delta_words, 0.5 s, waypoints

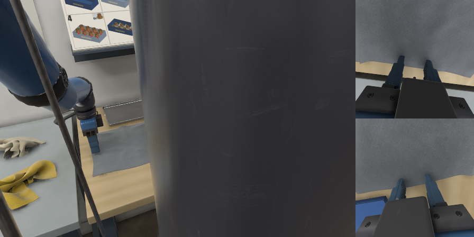R -93 478 812, 0 100 0, -37 0 93, 42. L -328 477 720, 0 100 0, 37 0 -93, 42. Base. Camera 500, -2 47 88, 100 5 0

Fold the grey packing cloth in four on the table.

R left 1 down 10 L down 11 tipaway 0 B500500500
